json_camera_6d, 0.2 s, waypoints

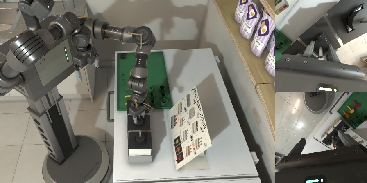R -238 -96 1294, 0 67 74, 58 -60 55, 110. L 8 155 1528, 0 68 73, -74 50 -46, 44. Base. Camera 1434, 0 -67 -74
{"right": {"position": [-0.238, -0.096, 1.294], "rotation": [-0.818, -0.426, 0.388, 0.576, -0.604, 0.551], "gripper": 0.110}, "left": {"position": [0.008, 0.155, 1.528], "rotation": [0.675, 0.542, -0.501, -0.738, 0.497, -0.457], "gripper": 0.044}, "base": [0.000, 0.000, 0.000]}

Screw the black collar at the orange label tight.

{"right": {"position": [-0.237, -0.096, 1.295], "rotation": [-0.818, -0.426, 0.388, 0.576, -0.603, 0.552], "gripper": 0.110}, "left": {"position": [0.009, 0.155, 1.528], "rotation": [0.249, 0.711, -0.657, -0.968, 0.182, -0.170], "gripper": 0.039}, "base": [0.000, 0.000, 0.000]}
